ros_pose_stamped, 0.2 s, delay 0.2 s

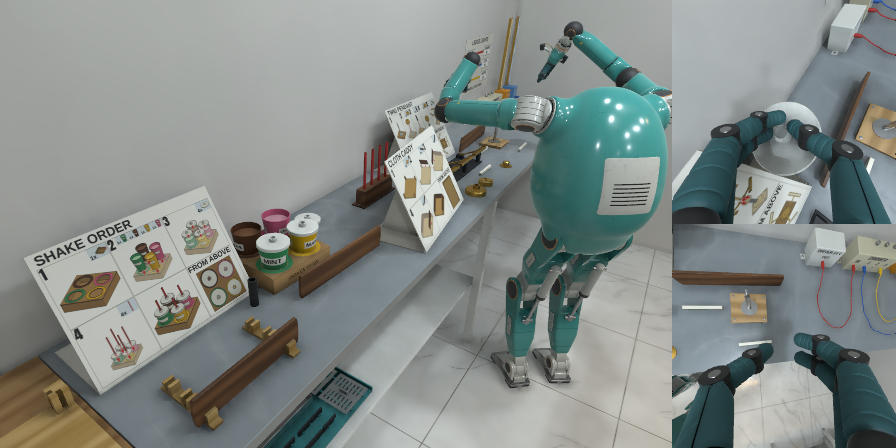R 615 -91 333, 46 15 -87, 71 -65 26, 22, tips 0 -21 146, 12 19 146, -12 19 146. L 666 296 264, 72 3 -69, -19 -95 -23, 7, tips 0 12 144, 12 -6 143, -12 -19 147. Base. Camera -1416 1008 722, 88 -7 -48, -8 -100 0
right_pose: {position: {x: 0.6149, y: -0.0911, z: 0.3330}, orientation: {x: 0.874, y: 0.416, z: 0.250, w: 0.032}}
right_gripper: {position: 0.0222}
right_thumb: {thumb_x: 0.0000, thumb_y: -0.0205, thumb_z: 0.1461}
right_index: {index_x: 0.0115, index_y: 0.0188, index_z: 0.1461}
right_middle: {middle_x: -0.0115, middle_y: 0.0189, middle_z: 0.1461}
left_pose: {position: {x: 0.6664, y: 0.2956, z: 0.2636}, orientation: {x: -0.910, y: 0.135, z: -0.385, w: 0.071}}
left_gripper: {position: 0.0071}
left_thumb: {thumb_x: 0.0000, thumb_y: 0.0118, thumb_z: 0.1440}
left_index: {index_x: 0.0115, index_y: -0.0059, index_z: 0.1435}
left_middle: {middle_x: -0.0115, middle_y: -0.0189, middle_z: 0.1472}
base: {forward: 0.0000, left: 0.0000, turn_left: 0.000}

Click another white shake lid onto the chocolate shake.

right_pose: {position: {x: 0.6148, y: -0.0911, z: 0.3325}, orientation: {x: 0.874, y: 0.416, z: 0.250, w: 0.032}}
right_gripper: {position: 0.0219}
right_index: {index_x: 0.0115, index_y: 0.0182, index_z: 0.1460}
right_middle: {middle_x: -0.0115, middle_y: 0.0183, middle_z: 0.1460}
left_pose: {position: {x: 0.6237, y: 0.3336, z: 0.3486}, orientation: {x: -0.917, y: 0.087, z: -0.379, w: 0.090}}
left_gripper: {position: 0.0000}
left_thumb: {thumb_x: 0.0000, thumb_y: 0.0063, thumb_z: 0.1420}
left_index: {index_x: 0.0115, index_y: -0.0061, index_z: 0.1443}
left_middle: {middle_x: -0.0115, middle_y: -0.0063, middle_z: 0.1432}
